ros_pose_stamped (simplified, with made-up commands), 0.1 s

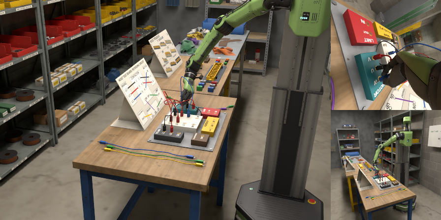R 131 -598 867, 26 -42 -87, 85 53 -1, 0, tips 9 37 124, 22 55 127, 7 46 62, -10 44 55. Base. Camera 2037 -9 1676, -86 -31 -40, -35 94 1
pose: {position: {x: 0.1312, y: -0.5977, z: 0.8666}, orientation: {x: 0.467, y: 0.847, z: -0.126, w: 0.220}}
gripper: {position: 0.0000}
thumb: {thumb_x: 0.0091, thumb_y: 0.0369, thumb_z: 0.1241}
index: {index_x: 0.0219, index_y: 0.0555, index_z: 0.1266}
middle: {middle_x: 0.0068, middle_y: 0.0455, middle_z: 0.0620}
ring: {ring_x: -0.0100, ring_y: 0.0436, ring_z: 0.0550}
base: {forward: 0.0000, left: 0.0000, turn_left: 0.000}

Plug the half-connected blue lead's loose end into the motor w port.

pose: {position: {x: 0.1282, y: -0.5979, z: 0.8622}, orientation: {x: 0.472, y: 0.844, z: -0.129, w: 0.220}}
thumb: {thumb_x: 0.0171, thumb_y: 0.0640, thumb_z: 0.1132}
index: {index_x: 0.0209, index_y: 0.0295, index_z: 0.1136}
middle: {middle_x: 0.0068, middle_y: 0.0455, middle_z: 0.0630}
ring: {ring_x: -0.0100, ring_y: 0.0436, ring_z: 0.0561}
base: {forward: -0.0001, left: 0.0000, turn_left: 0.000}
